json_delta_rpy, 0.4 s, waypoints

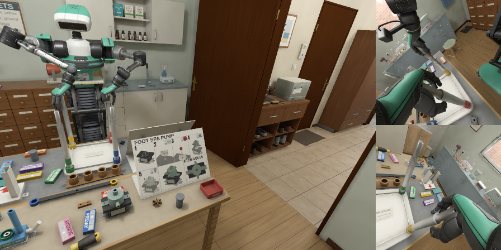R 483 -136 314, 0 0 -100, 60 -80 0, 40, tips 15 19 124, 23 74 125, 6 74 125, -10 40 66, -21 39 60. L 498 106 315, 0 0 -100, 9 100 0, 40, tips 15 -19 124, 23 -74 125, 6 -74 125, -10 -40 66, -21 -39 60. Base. Camera 1743 -40 772, -77 47 -44, 48 87 8

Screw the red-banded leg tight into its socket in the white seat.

{"right": {"position": {"x": 1.2, "y": -0.9, "z": -0.1}, "rotation": {"roll": 0.4, "pitch": 0.2, "yaw": 0.0}, "grip": 0.29, "thumb": {"thumb_x": 0.1, "thumb_y": 5.3, "thumb_z": 0.0}, "index": {"index_x": 0.0, "index_y": -6.7, "index_z": 0.0}, "middle": {"middle_x": 0.0, "middle_y": -8.5, "middle_z": 0.0}, "ring": {"ring_x": 0.0, "ring_y": 0.1, "ring_z": -0.5}, "little": {"little_x": 0.4, "little_y": 0.3, "little_z": 0.1}}, "left": {"position": {"x": 1.0, "y": 2.0, "z": -0.4}, "rotation": {"roll": 0.0, "pitch": 0.0, "yaw": -0.1}, "grip": 0.27, "thumb": {"thumb_x": 0.1, "thumb_y": -7.2, "thumb_z": 0.0}, "index": {"index_x": 0.0, "index_y": 6.7, "index_z": 0.0}, "middle": {"middle_x": 0.0, "middle_y": 8.5, "middle_z": 0.0}, "ring": {"ring_x": 0.0, "ring_y": 0.4, "ring_z": -0.5}, "little": {"little_x": 0.2, "little_y": 0.0, "little_z": 0.0}}}
